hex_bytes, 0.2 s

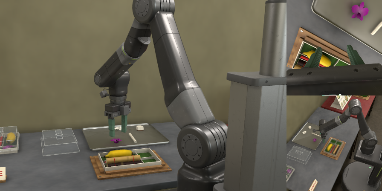R -96 410 1246, 0 100 0, 60 0 80, 63. Base. Camera 504, 0 20 98, 100 -2 0

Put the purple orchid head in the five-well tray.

912912808805803C1C6D9800800800
